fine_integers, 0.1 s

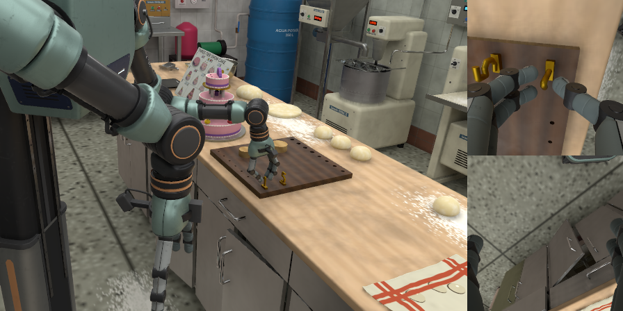R 360 -359 266, 0 0 -100, 0 100 0, 126, tips 0 -75 146, 12 74 147, -12 74 147. L 471 408 64, 17 12 -98, -79 -57 -21, 15, tips 0 16 145, 12 -15 146, -12 -16 147. Base. Camera 505 -903 727, -10 91 -41, 99 13 6
35982,-35933,26640,-5,-31394,-7,12610,0,-7490,14558,1152,7365,14673,-1151,7365,14673,47126,40835,6372,-26265,13391,-1492,1470,0,1643,14515,1152,-1517,14620,-1152,-1557,14667,0,0,0

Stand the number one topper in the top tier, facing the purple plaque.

35945,-35953,26642,-5,-31403,-15,12610,0,-7487,14560,1152,7360,14675,-1151,7360,14675,47080,40796,6411,-26266,13386,-1508,1532,0,1670,14524,1151,-1551,14631,-1152,-1541,14698,3,-5,-1
